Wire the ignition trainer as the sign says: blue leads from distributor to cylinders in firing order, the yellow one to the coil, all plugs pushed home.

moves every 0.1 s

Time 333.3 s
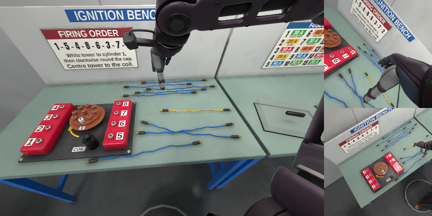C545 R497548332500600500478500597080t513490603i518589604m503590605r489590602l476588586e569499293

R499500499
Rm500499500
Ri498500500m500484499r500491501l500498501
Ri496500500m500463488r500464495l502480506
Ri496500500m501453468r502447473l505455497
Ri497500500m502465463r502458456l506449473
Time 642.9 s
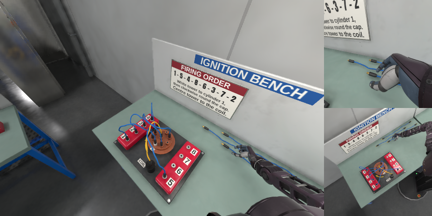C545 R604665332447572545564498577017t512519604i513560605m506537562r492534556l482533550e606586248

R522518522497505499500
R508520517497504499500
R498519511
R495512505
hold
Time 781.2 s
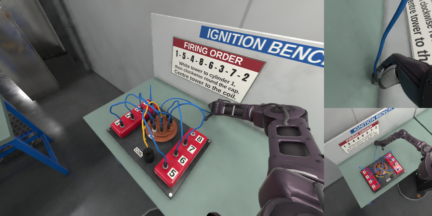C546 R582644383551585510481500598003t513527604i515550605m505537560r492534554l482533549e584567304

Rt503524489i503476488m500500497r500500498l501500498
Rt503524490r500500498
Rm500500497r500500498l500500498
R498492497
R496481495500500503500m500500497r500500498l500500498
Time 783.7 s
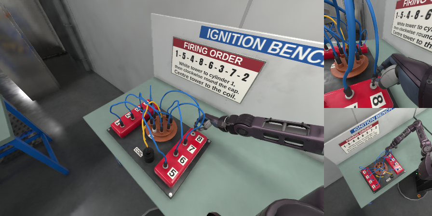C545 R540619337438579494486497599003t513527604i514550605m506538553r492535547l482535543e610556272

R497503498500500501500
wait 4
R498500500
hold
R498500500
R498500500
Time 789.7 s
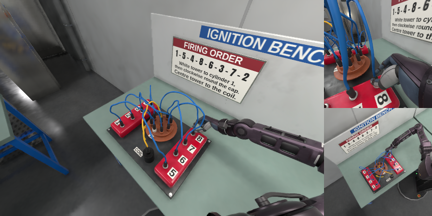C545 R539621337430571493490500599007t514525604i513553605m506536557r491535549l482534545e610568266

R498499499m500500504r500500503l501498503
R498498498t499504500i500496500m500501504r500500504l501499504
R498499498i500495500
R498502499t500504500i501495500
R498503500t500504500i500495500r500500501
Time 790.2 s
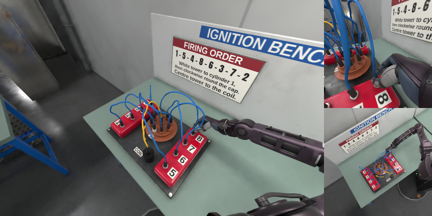C545 R539621336430571493490500599002t513529604i513550606m506537563r492534555l482532550e610567266

R499504500t500502500i500499500
R499504500498500501500t500504499i501494498m500500499
R499504501497500502500t501510496i502489496m500500497r500500498l500500498
R499503501497500502500t500514495i502485494l501500498
Rt500515495i502485494m500500497r500500497l501500498
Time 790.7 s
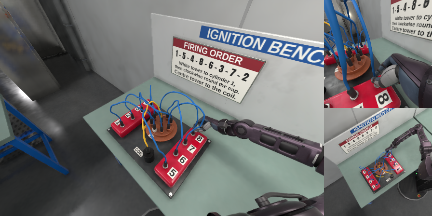C545 R539621337429569491490502599001t514529604i513548605m506537560r492534554l482532549e610569267

Rm500500497l501500498
Rr500500498
Rm500500497r500500498l500500498
R499504500498500500500t502523490i505478489r500500498l500500498
R500507501496500501500t503531484i506470483m500500497r500500498
R500511500496500501500t503532483i506470482r500500498l500501498
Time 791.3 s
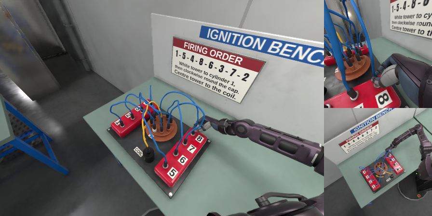C545 R539621338428568490490504599000t514529604i514547605m506537556r492533550l482532545e609570267

R500516499t503532483m500500498r500501498
R499518498i506470482m500501498
R499517498l500501499
R498512498
R498509498r499501499
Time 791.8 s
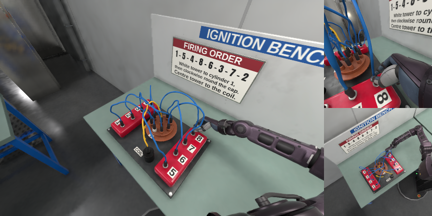C545 R540623339427567490490505599000t516529604i514547605m506538553r492534548l482534543e609573267

R497505499t501529485i505472484m500500501
R497501499t499516493i502486493m500499504r500500502l500500501
R500499500t497496499i499506499m500499507r500499504l500499505
R506497501t498490500i498513500m499499507r500499507l500499504
R513495502t498489501i498514501m499500506
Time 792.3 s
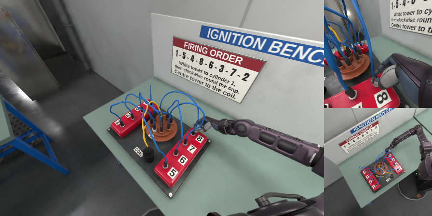C545 R541622338427568488490507599005t514526604i514552604m506537559r492534552l482533547e609571266

R519492502i499509501m500500502l500500501
R516493502t500497500i500502500m500500501l500500501
R508496502r500500501
Rl501500501
Rl501500501
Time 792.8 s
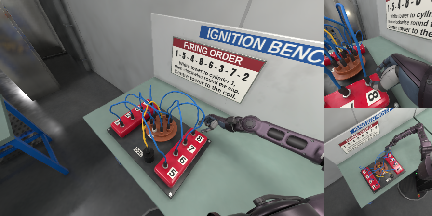C545 R547620339428568488490507599016t513519604i513560605m505537562r492534556l482533549e610568265

hold
R498500499l500500501
R491501498502498500500
R484503497504496501500
R479504496505495501500
R480504496505495501500
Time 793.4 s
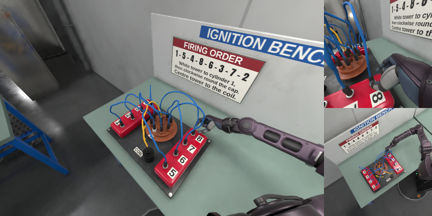C545 R542621338427568488486502599016t513519604i513560605m505537562r492534556l482533550e609572265

R486502497
hold
hold
hold
R501498499
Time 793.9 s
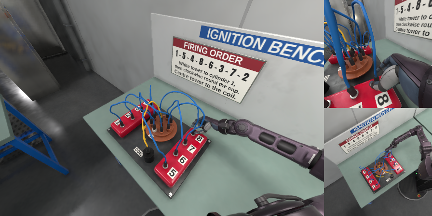C545 R539622337427568488483500599016t513519604i513560605m505537562r492534556l482533550e609574265

R502496499t500504500i500496500
hold
Rt500504500i500496500
Rt500503500i500496500
Rt500503500i500496500
Rt500503500i500496500
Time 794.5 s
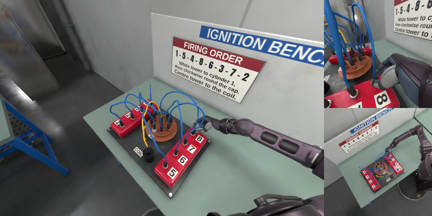C545 R540621337427568488483500599008t513524604i513554605m505537562r492534556l482533550e609573265

Rt500503500i500496500
R499500500t499503500i500496500
Rt499503500i500496500
Rt500503500i501495500
Rt500504500i501495500
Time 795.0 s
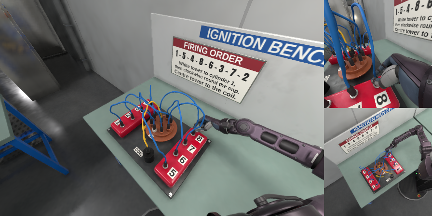C545 R540621337427568488483500599001t512528604i513549606m505537562r492534556l482533550e609573265

Rt500504500i501494500
Rt500504500i501494499
Rt500504500i501493498
Rt500505500i500497499
Rt500505500
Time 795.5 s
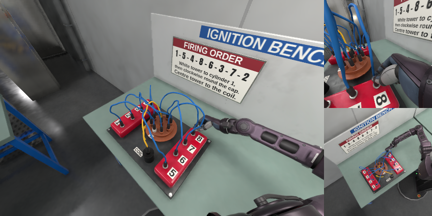C545 R540621337427568488483499599000t513533605i514548606m505537562r492534556l482533550e609573265

Rt500504499i501492498
Rt501509496i502485495m500500499r500500498l501500499
Rt501515494i503479492m500500497l501500498
Rt502517493i504479492r500500497
Rm500500497l500500498
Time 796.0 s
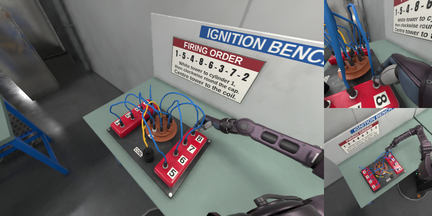C545 R540621337427568488483499599000t513532605i514546606m505537559r492534554l482533548e609573265

R498502498m500500497r500500498l500500498
R498504498r500500498
R498505498m500500497r500500498l501501498e500499501
R498506498r500500498e499501501
R498507498t501514496i503486495m500500498r500500498l500500498
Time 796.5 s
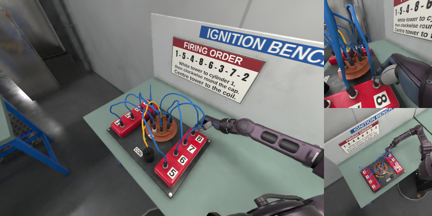C545 R540621337427567488483499599000t513531605i514545606m505537555r492534551l483534545e609572266

Rt501511497i502489496r500501498l500501499
R496507499498500497500i501488496m500500501r500501499
R495506500497500495500r500501500l500500501
Rm500500502r500501501
hold
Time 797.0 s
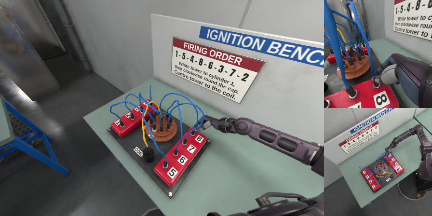C545 R539621338429570487484501599000t513532605i514546606m505537556r492535550l482534545e609571267

Rr500500501l500500501
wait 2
R498510499m500500501
R498512498r500500501
R498516498m500500501l501499501
R498519498498499498500m500500501
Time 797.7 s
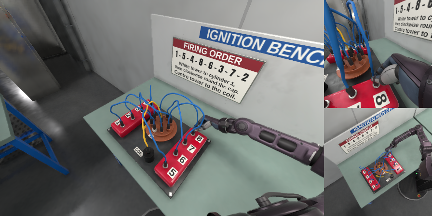C545 R540622338429570488484501599000t514532605i514546606m505537557r492535551l482534546e609572268

R497519497
R495517497
R494513497
R493509497t494509497
R493505498t493505498i501495498m500500501r500500501l500500501
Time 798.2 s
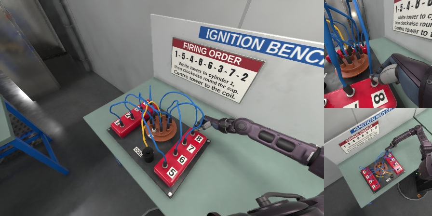C545 R540623339430570487483502599000t522533605i514544606m505537558r492535552l482533547e608573268

R494502498t492501499i500500499m500500503r500499502
R499500499t492487500i499517501m500500504r500499503l500500502
R505498500t492486500i498519500
R513495502t494487499i499517497
R519492503t499495499i500506498r500500501l500500501
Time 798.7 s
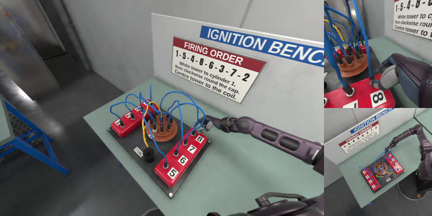C545 R543622338430570486483503598016t512520605i513560605m505537562r492534555l482533549e610570266

R514494502t500499500i500500499
Ri500498501l500500501
Ri500498501
hold
R499500500
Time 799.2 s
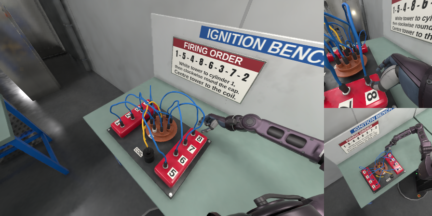C545 R547620338430570486483503598017t512518605i513560605m505537562r492534555l482533550e610568266

R504496505500503500500
R513489514499507499500
R520486524499511499500
R523488531499515500500
R521493534499518501500
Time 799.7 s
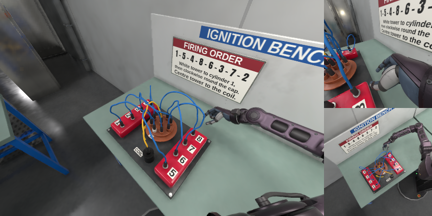C545 R555616349429570496499505600017t512518605i513560606m505537562r492534555l482533550e610566267

R520495536499520501500
R520494536501519501500
R520492536502517500500
R515493528502512499500
R508496515501507499500
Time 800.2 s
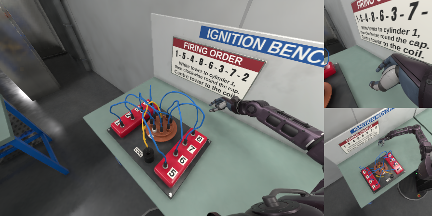C545 R564613365430570516525504597017t512518605i513560606m505537562r492534555l482533550e607571272

R502499504
hold
hold
hold
hold
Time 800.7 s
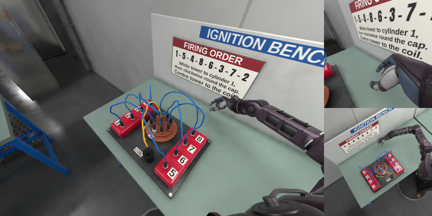C545 R564613366431570517527503596017t512518605i513560606m505537562r492534555l482533550e607571272

hold
hold
hold
hold
hold
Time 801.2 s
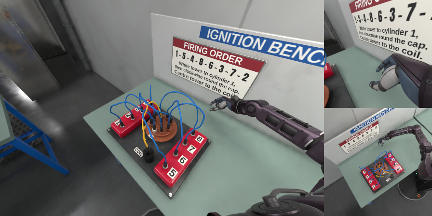C545 R564613366431570517527503596017t512518605i513560606m505537562r492534555l482533550e607571272

done
